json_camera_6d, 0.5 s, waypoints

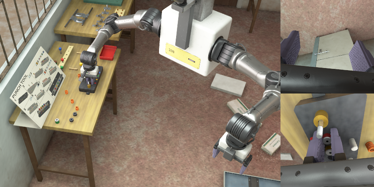R -295 -75 2057, -2 72 69, -99 -13 11, 16. L 310 231 1194, -2 72 70, 78 45 -43, 94. Base. Camera 1428, 2 -72 -70
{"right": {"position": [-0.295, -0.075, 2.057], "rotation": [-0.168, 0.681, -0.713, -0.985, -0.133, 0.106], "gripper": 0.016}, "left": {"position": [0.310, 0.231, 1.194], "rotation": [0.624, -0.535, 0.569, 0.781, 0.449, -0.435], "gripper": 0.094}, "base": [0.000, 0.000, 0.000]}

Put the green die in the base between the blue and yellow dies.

{"right": {"position": [-0.294, -0.078, 2.053], "rotation": [-0.168, 0.685, -0.708, -0.985, -0.136, 0.103], "gripper": 0.031}, "left": {"position": [0.310, 0.231, 1.194], "rotation": [0.624, -0.535, 0.569, 0.781, 0.449, -0.435], "gripper": 0.094}, "base": [0.000, 0.000, 0.000]}
